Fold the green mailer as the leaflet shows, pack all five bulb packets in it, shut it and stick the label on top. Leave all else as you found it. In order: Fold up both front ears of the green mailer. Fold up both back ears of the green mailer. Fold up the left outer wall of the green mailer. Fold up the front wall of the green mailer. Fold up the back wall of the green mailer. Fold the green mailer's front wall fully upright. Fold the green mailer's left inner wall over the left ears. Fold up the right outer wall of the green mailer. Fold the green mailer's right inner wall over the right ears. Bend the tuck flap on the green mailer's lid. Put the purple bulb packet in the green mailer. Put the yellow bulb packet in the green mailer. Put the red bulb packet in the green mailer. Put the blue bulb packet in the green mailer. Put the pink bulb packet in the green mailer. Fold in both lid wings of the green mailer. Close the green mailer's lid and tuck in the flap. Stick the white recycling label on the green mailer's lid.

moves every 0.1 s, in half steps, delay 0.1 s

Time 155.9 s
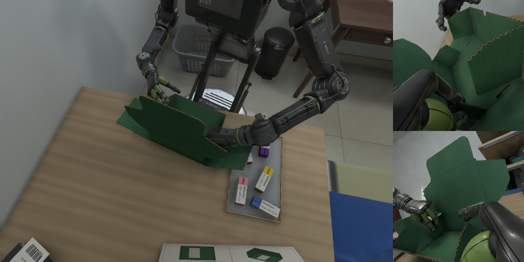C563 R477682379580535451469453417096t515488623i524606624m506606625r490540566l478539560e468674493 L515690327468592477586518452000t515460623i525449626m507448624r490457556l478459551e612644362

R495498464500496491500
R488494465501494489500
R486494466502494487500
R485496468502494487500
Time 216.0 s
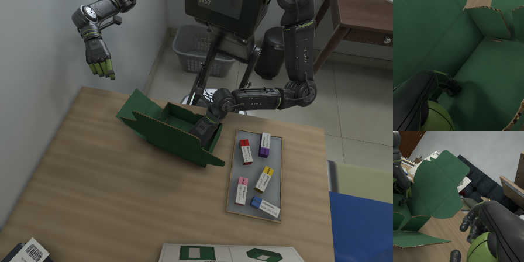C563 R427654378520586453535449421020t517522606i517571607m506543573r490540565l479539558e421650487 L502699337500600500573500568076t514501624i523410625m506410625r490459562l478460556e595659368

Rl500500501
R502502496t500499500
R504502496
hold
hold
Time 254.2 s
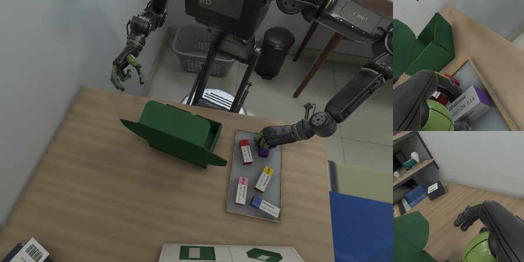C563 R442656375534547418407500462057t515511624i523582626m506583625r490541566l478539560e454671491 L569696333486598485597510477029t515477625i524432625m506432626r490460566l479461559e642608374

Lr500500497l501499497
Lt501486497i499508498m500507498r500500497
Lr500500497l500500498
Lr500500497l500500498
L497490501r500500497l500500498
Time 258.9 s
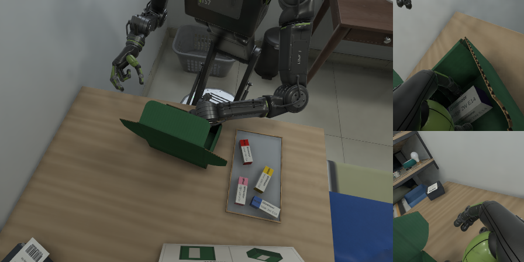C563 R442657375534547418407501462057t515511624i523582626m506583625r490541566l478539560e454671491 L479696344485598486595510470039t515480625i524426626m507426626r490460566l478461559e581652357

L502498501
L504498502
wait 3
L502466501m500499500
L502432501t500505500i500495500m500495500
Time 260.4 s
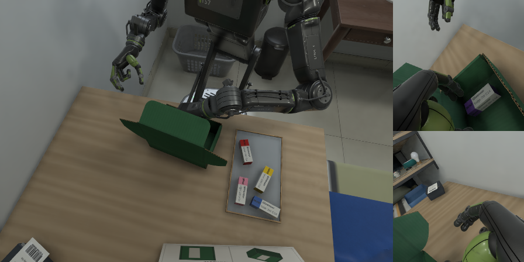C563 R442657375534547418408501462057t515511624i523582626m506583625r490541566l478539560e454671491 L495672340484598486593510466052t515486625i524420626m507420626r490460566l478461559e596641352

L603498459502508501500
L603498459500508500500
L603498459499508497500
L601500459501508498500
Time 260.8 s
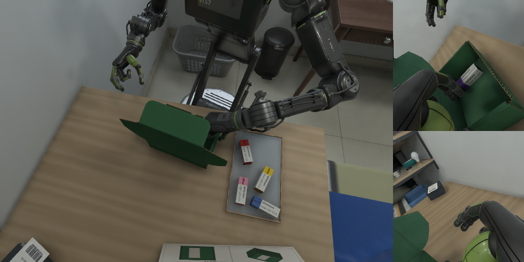C563 R442657375534547418408501462057t515511624i523582626m506583625r490541566l478539560e454671491 L518672331483598488591511460052t515486625i524420626m507420626r490460566l478461559e613634356

L596502454500508500500
L592506450500508500500t500501500i500499500m500499500
L586510444501506498500e520480505
L577516440501506498500t500502500i500498500m500498500e505488498
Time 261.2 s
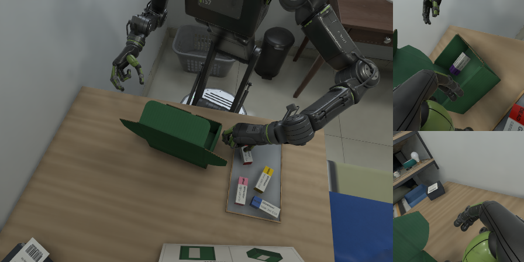C563 R442657375534547418408501462057t515511624i523582626m506583625r490541566l478539560e454671491 L539672321482598488589511455052t515487625i524420626m507420626r490460566l478461559e623628361

L572518435498508499500
L570518432498508499500t500502500
L569520429499506497500
L564518434499506497500
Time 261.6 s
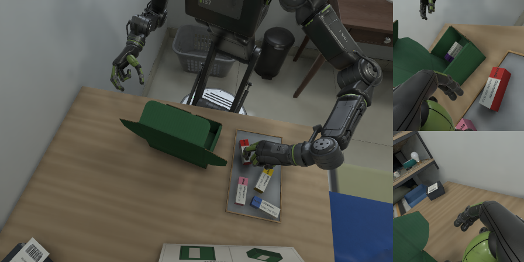C563 R442656375534547418407501462057t515511624i523582626m506583625r490541566l478539560e454671491 L556677307482598490586511451055t515488625i524418626m507418626r490460566l478461559e623627359

R499498502 L539510461
L512502488
hold
hold
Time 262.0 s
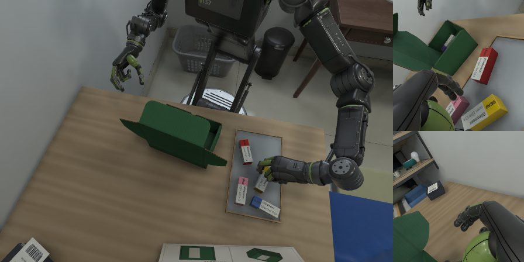C563 R442657374534547419407501462057t515511624i523582626m506583625r490541566l478539560e454671491 L565680298482598490585510448056t514489625i524418626m507418626r490460566l478461559e617628356

L499496502500500500500
L499498502
L496518503
L493554505500502500500
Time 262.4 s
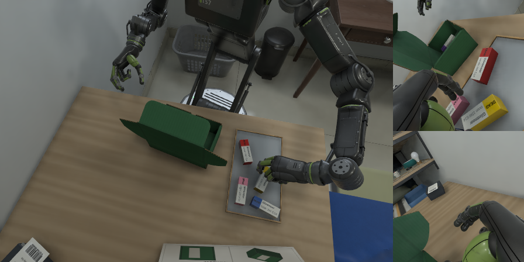C563 R442656375534547418407501462057t515511624i523582626m506583625r490541566l478539560e454671491 L565679298482598490585510448056t514489625i524418626m507418626r490460566l478461559e617628356

L493574505
L494570504
L496546503498500499500
L498520504
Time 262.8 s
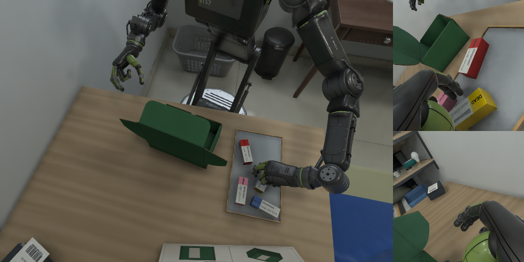C563 R442657374534547419407501462057t515511624i523582626m506583625r490541566l478539560e454671491 L563694299482598491584511447056t515489625i524418626m507418626r490460566l478461559e612635356

L501502503
hold
Lt500488500i500511500m500512500
hold
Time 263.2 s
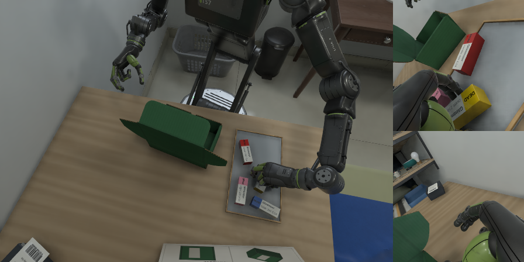C563 R442656375534547418407501462057t515511624i523582626m506583625r490541566l478539560e454671491 L563696299482598490584510447056t515489625i524418626m507418626r490460566l478461559e612635356

Lt500488500i500513500m500513500
Lt501490499
Lt500496500i500507500m500506500
Lt500500499i500503499m500502499
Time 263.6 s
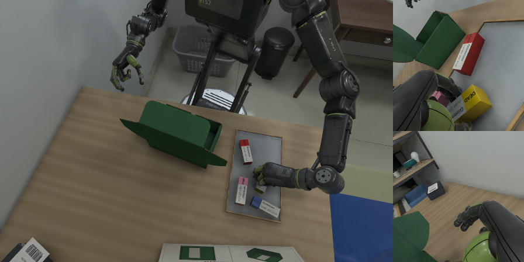C563 R442656375534547418407501462057t515511624i523582626m506583625r490541566l478539560e454671491 L563696299482598490584510447029t515476625i524432626m507432626r490460566l478461559e612635356

Lt500495498i499505498m499504498r500500499l500500499
Lt501488497i499506498m499505497r500500497l500500497
Lt502484497m499506498l501500497
Li499506499r500500497
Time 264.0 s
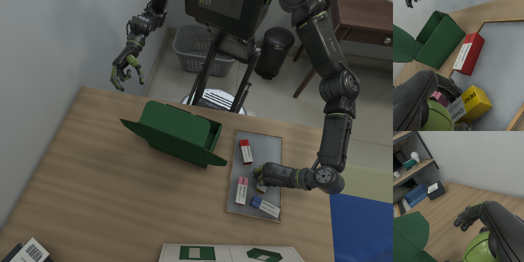C563 R442656375534547418407501462057t515511624i523582626m506583625r490541566l478539560e454671491 L563696299482598490584510447028t515476624i524434625m506433625r490460564l478461557e612635356

Lr500500497l501499498
Lt501487497i499508498m500507498l501499498
Lr500500497l500500498
Lr500500497l500500498
hold
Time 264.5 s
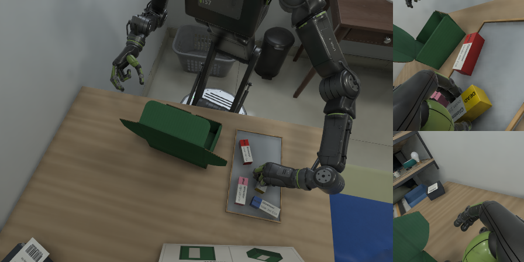C563 R442656375534547418407501462057t515511624i523582626m506583625r490541566l478539560e454671491 L563696299482598490584510447027t515475624i524433625m506433625r490460560l479460554e612635356

Lm500506498r500499498l500499498
hold
L498496504
Lt500486497r499499499l500499499
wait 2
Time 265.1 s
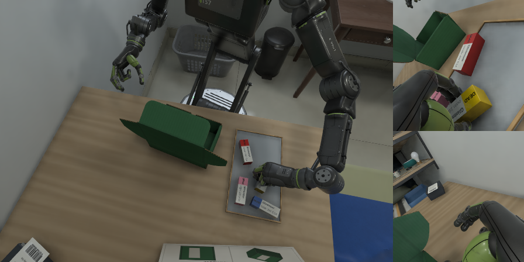C563 R442656375534547418407501462057t515511624i523582626m506583625r490541566l478539560e454671491 L563696299482598490584510447027t515475624i524433625m506433625r490459557l478459552e612635356

L499452502r500499499e519478498
L497410505e532462498
L487404518500498500500
L470424534
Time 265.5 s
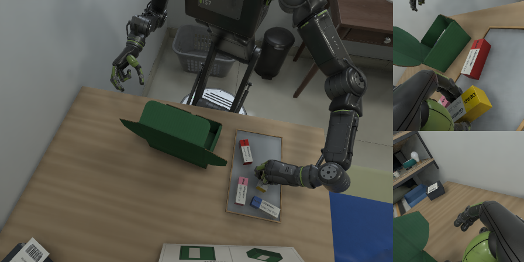C563 R442657374534547419407501462057t515511624i523582626m506583625r490541566l478539560e454671491 L563687299482598490584510447027t514475624i524434625m506433625r490458556l478458551e616631356

L448448555500494500500
L431464571500490500500
L420476581502490501500
L416482579501490503500
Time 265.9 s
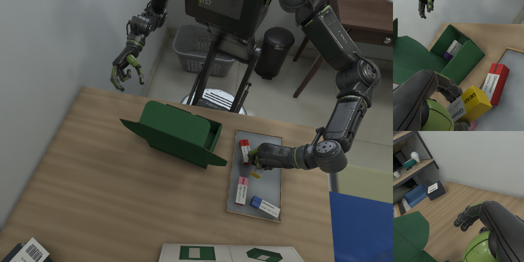C563 R442656375534547418407501462057t515511624i523582626m506583625r490541566l478539560e454671491 L553675309484598489587509451027t514475624i524434625m506433625r490458556l478458551e623627359

L413488571501492503500e497504501
L409490562499492502500
L404492553500490500500
L403496548500490500500
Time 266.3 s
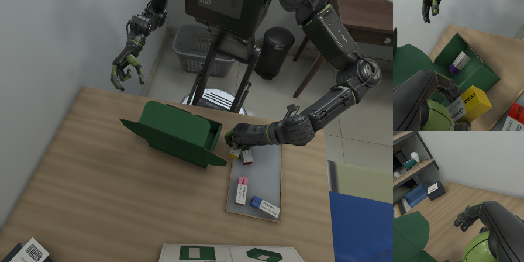C563 R442656375534547418407500462057t515511624i523582626m506583625r490541566l478539560e454671491 L532672325484598488590510458027t514475624i524434625m506433625r490458556l478458551e620630359

L401498542499492502500
L400498540499492502500
L400498540500490500500
L403500539500490500500
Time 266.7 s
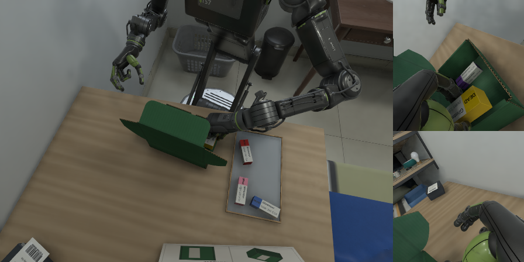C563 R442657375534547418407501462057t515511624i523582626m506583625r490541566l478539560e454671491 L513672333485598487592510463027t514475624i524434625m506433625r490458556l478458551e610635355

L413510535499492502500
L430526528499494502500t502486496r500499499
L457548514
L480568504
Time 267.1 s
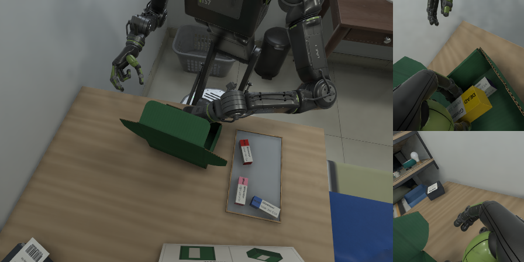C563 R442657375534547418407501462057t515511624i523582626m506583625r490541566l478539560e454671491 L494675339485598486595510469027t514475624i524434625m506433625r490458556l478458551e595642352

L493574496
L498570495
L501556498
L502540501t501490498i499505499m500505499
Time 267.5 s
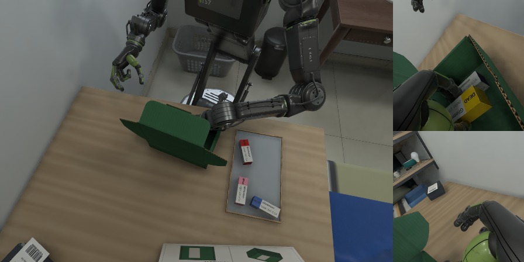C563 R442657375534547418407501462057t515511624i523582626m506583625r490541566l478539560e454671491 L491692339486598486595510469027t514475624i524434625m506433625r490457556l478458551e592648357

L500518500t500496500i500502500m500502500
L502506501500498500500t500501500i500499500m500499500
Lt500503500i500497500m500497500
Lt500504500i500495500m500495500
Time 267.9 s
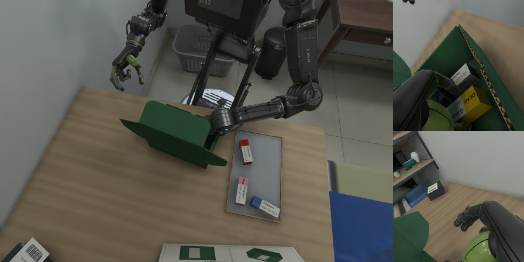C563 R442657375534547418407501462057t515511624i523582626m506583625r490541566l478539560e454671491 L491696339485598486595510469029t514477624i524433626m506433626r490457556l478458551e591649357

L501496503m500496500
Lt500501500i500496500m500496500r500500501l500500501
Lr500501502
Lt501500500r500500503
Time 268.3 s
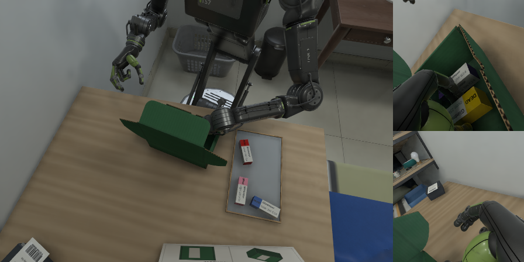C563 R442657375534547418407501462057t515511624i523582626m506583625r490541566l478539560e454671491 L491696339485598486595510470037t514480624i524428626m506428626r490457556l478458551e592649357

Lr500500503l500501501
Lr500500503l500501501
Ll500500501
Ll500500502
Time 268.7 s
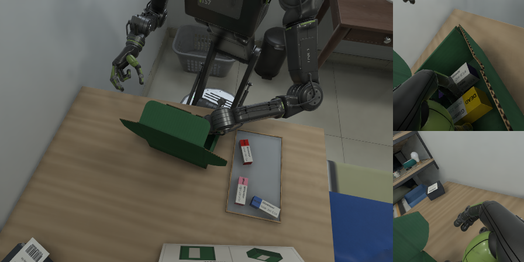C563 R442657375534547418407501462057t515511624i523582626m506583625r490541566l478539560e454671491 L491696339486598486595510470039t515480624i524427626m506426626r490458560l478459553e592649357

Lr500501501
hold
Lr500501501l501500501
hold
L502498501r500501501
Lr500500502l500500502
Lr500501503
Lr500500502
Lr500500502l500501501
Lr500500502
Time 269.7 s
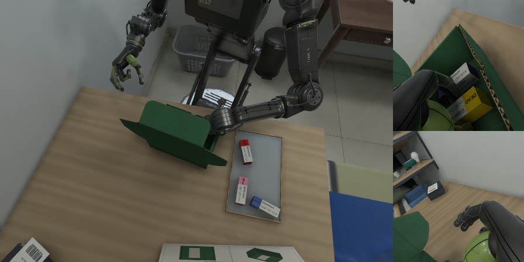C563 R442657375534547418407501462057t515511624i523582626m506583625r490541566l478539560e454671491 L491696339485598486595510470039t515480624i524427626m506426626r490460564l478459557e592649357

L502482501t500501500i500499500m500499500l500501501
L502452501l500500501
L503424504t500504500i500495500m500495500l501501502
L504410509t500504500
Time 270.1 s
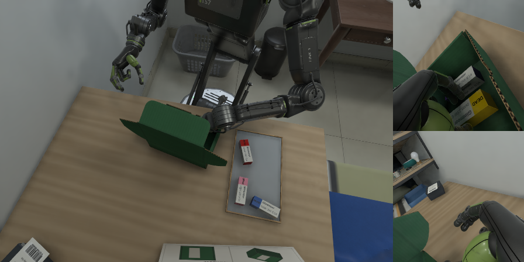C563 R442657375534547418407501462057t515511624i523582626m506583625r490541566l478539560e454671491 L491687339485598486595510470042t515481624i524425626m507425626r490460566l478460559e592647355

L519416507500498500500t500505500i500495500m500495500
L538432501500494500500
L564456492500488500500
L587478483500484500500e586466511
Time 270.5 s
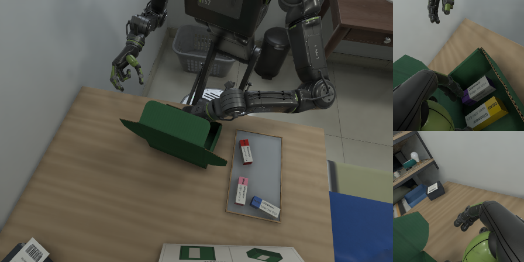C563 R442657375534547418408501462057t515511624i523582626m506583625r490541566l478539560e454671491 L497673339486598485596510473051t515486624i524420626m507420626r490460566l479461560e596642353

L602494479502480501500
L605498476502478501500
L605498478500478500500
L603498477501480498500
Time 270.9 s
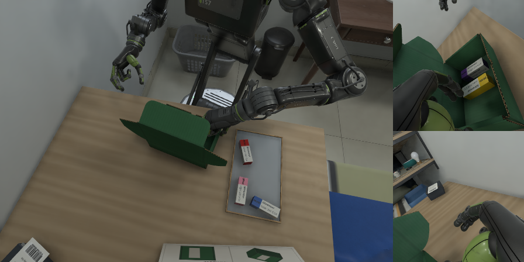C563 R442656375534547418408501462057t515511624i523582626m506583625r490541566l478539560e454671491 L521672334488598483599511490051t514486624i524420626m507420626r490460566l479461560e622631360

L598500477501480498500
L591506478500480500500
L586520476500480500500t500503500i500497500m500497500
L586540471501482498500
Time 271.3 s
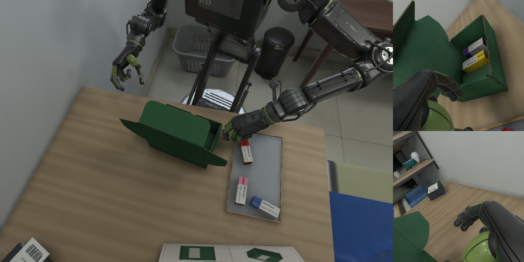C563 R442656375534547418408500462057t515511624i523582626m506583625r490541566l478539560e454671491 L542674329491598482599511505052t514487624i524420626m507419626r490460566l479461560e636616369

L566538475501488498500
L530520488
L505504498
hold
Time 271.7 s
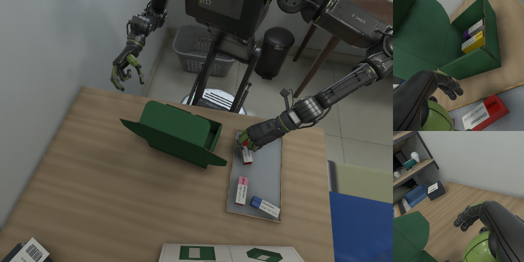C563 R442656375534547418407500462057t515511624i523582626m506583625r490541566l478539560e454671491 L551679325492598482599510510057t514489624i524417626m507417626r490460566l479461560e639611371

hold
hold
hold
L496498503
hold
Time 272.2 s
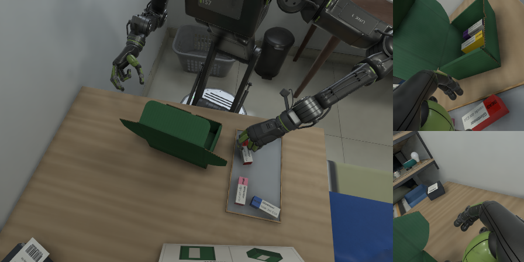C563 R442656375534547418407501462057t515511624i523582626m506583625r490541566l478539560e454671491 L551679325492598482599510510057t514489624i524417626m507417626r490460566l479461560e639612371

hold
hold
L495536502
L490572502499502502500
L492580503
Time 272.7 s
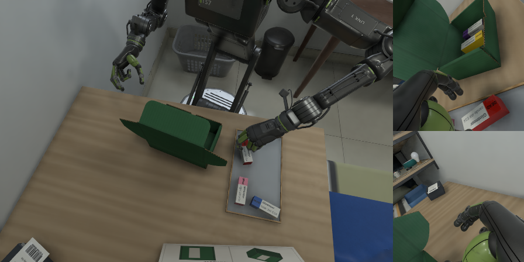C563 R442656375534547418407500462057t515511624i523582626m506583625r490541566l478539560e454671491 L550685326492598482599510509057t514489624i524417626m507417626r490460566l479461560e638617371

L498560499
L499532502
L499508502
L499498502
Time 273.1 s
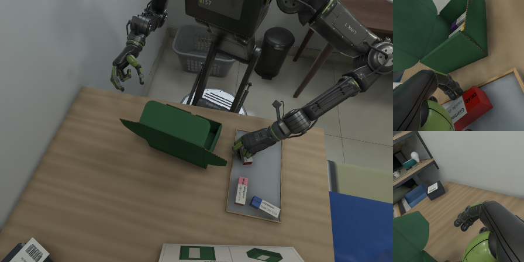C563 R442656375534547418407501462057t515511624i523582626m506583625r490541566l478539560e454671491 L549695326491598482599511509057t514489624i524417626m507417626r490460566l479461560e636622371

Lt501493500i500506500m500506500
Lt501487500i500512500m500512500
Li500512500m500513500
Lt500489500i500513500m500513500
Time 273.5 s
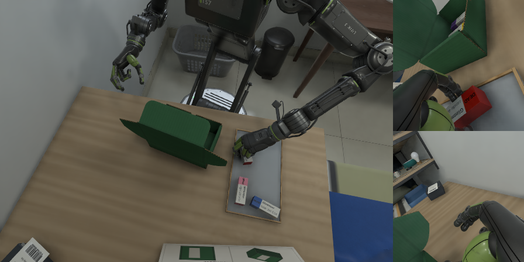C563 R442656375534547418407501462057t515511624i523582626m506583625r490541566l478539560e454671491 L549696326491598481599510509041t515481624i524425626m507425626r490460566l479461560e636622371

Lt500492500i500506500m500506500
Lt500501500i500505500m500502500
Lt500497499i499503499m500503498r500500499
Lt501491497i499505498m499506497r500500497l500500498
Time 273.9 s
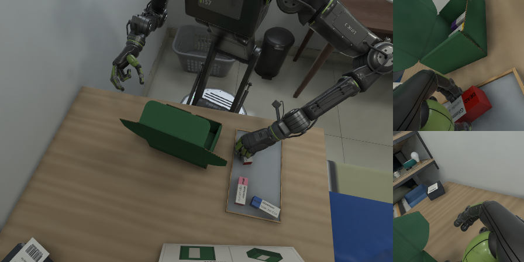C563 R442656375534547418407501462057t515511624i523582626m506583625r490541566l478539560e454671491 L549695326491598481599511509030t515477625i524433626m507432626r490460566l479461560e636622371

Lt501485496i499506498m499507497
Lr500500497l501500497
Lt501485496i499507498m500507498r500500497l501499497
Lt501486497
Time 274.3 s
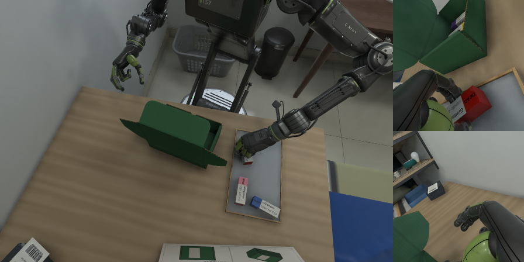C563 R442656375534547418407501462057t515511624i523582626m506583625r490541566l478539560e454671491 L549696326491598481599510509027t515475624i524433625m506433625r490460562l479461556e636622371

Lr500500497l500500498
L499492502r500500497l500500498
L499454502
L497414501r500499497l500499498
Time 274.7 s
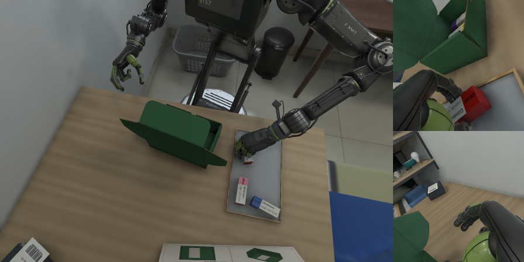C563 R442656375534547418407501462057t515511624i523582626m506583625r490541566l478539560e454671491 L549694326491598482599510509027t515476624i523434625m506434625r491460559l479460554e636622371

L486400506501502498500
L468408515501506498500
L436436522500512500500r499499499l500499498
L406464527500518500500
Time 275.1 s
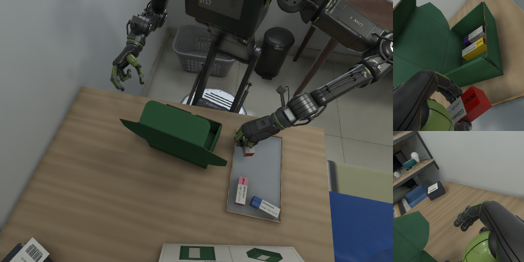C563 R442656375534547418407500462057t515511624i523582626m506583625r490541566l478539560e454671491 L545675327491598482599510506027t515476624i523434625m506434625r491459557l479459552e638614370

L396484524500520500500
L398492521500520500500t500486497m500506498r500499499e421566456
L400498522500520500500
L400502522498520499500
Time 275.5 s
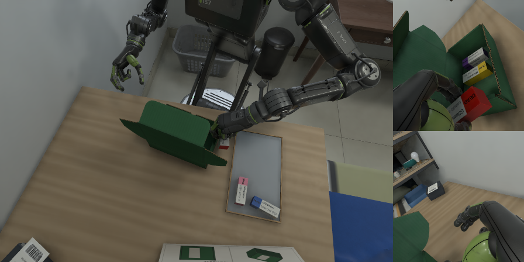C563 R442656375534547418407501462057t515511624i523582626m506583625r490541566l478539560e454671491 L523672332489598484599510492027t515476624i523434625m506434625r490458556l478459551e624629362

L408512519497520501500
L424524514499516502500
L453548506500510500500
L478568500
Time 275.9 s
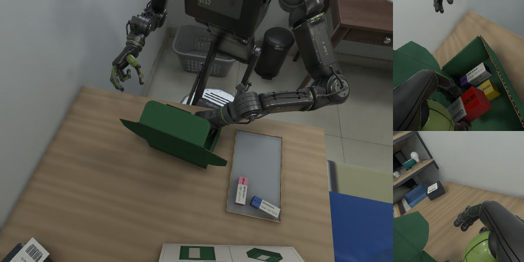C563 R442657375534547418407501462057t515511624i523582626m506583625r490541566l478539560e454671491 L504676335487598485597510479027t515476624i523434625m507434625r490458556l478459551e606639355

L495576497
L499570497
L499556497
L500538500t501489498i500505499m500505499r500499500
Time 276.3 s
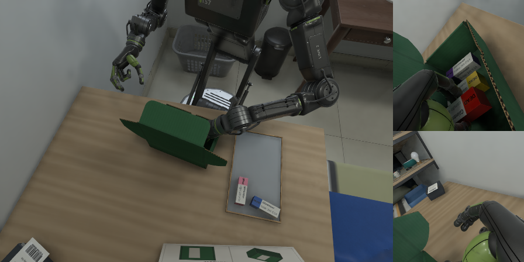C563 R442656375534547418407501462057t515511624i523582626m506583625r490541566l478539560e454671491 L503692334487598485597510478027t515476624i523434625m507434625r490458556l478459551e602645358

L499518502t500496500i500502500m500502500
L504512502t500501500i500499500m500498500r500501500
Lt500503500i500496500m500496500r500501500
Lt500504499i500495500m500494500
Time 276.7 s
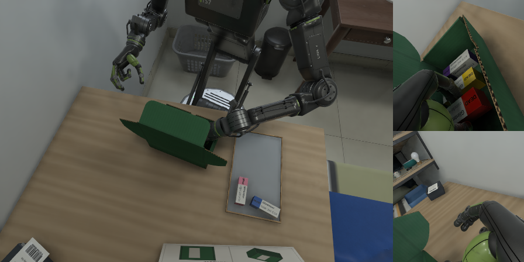C563 R442656375534547418407500462057t515511624i523582626m506583625r490541566l478539560e454671491 L502694334485598484597511478031t515478625i524432625m506433624r490458556l478459551e602647359

hold
L501510503i500497500
Lt500499500i500497500m500495502
Lt500499500m501494502
hold
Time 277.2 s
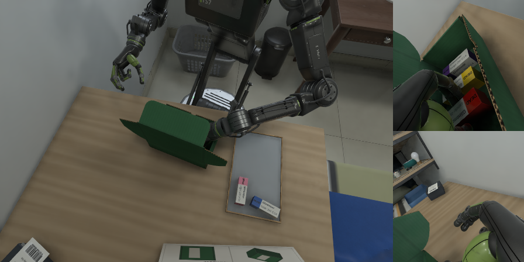C563 R442656375534547418408500462057t515511624i523582626m506583625r490541566l478539560e454671491 L503695334485598484597511478035t515481624i523430625m506431624r490458556l478459551e602647359

Li500497500m501494502
hold
Lm500494502
hold
L500492504t500501500i500497500m500491501r500500503l500500503
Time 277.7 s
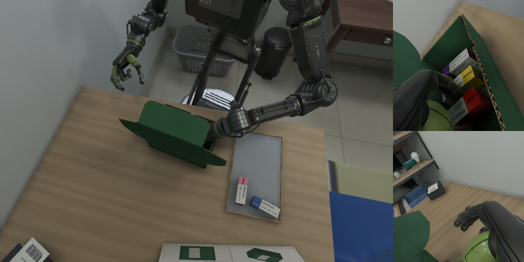C563 R442656375534547418407500462057t515511624i523582626m506583625r490541566l478539560e454671491 L503695334485598484597511478037t515480624i523427625m506429625r490458556l478459551e602647359

L500460504i500497501r500501503l500501503
L501426503t500505500i500495500m500492500r500501507l501502506
L505406507m500499499l500501504
L517412506500494500500t500505500i500496500m500499499l500500503
